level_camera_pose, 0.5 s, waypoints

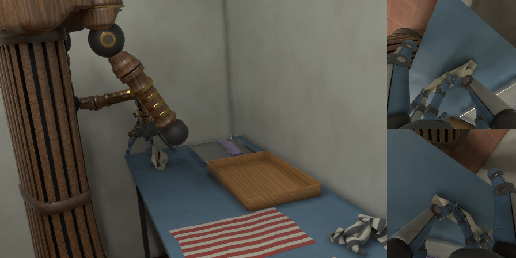R -277 639 1943, -1 99 11, -5 -11 99, 0, tips 0 -2 178, 118 0 176, 0 18 177, -128 0 172. L -286 618 2101, 0 99 -12, -10 12 99, 0, tips 0 2 178, 116 0 177, 0 -16 177, -124 0 174. Base. Camera 725, -2 26 97, 100 8 0
R431660736499599511495489599000t500500500i500500500m500500500r500500500 L429655775500599488490512599000t500500500i500500500m500500500r500500500 B500500500

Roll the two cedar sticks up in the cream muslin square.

R439659736499599511495489599000t500505497i499500500m500494497r498500499 L439653775501599488490512599000t500489493i500500501m500515492r494500496
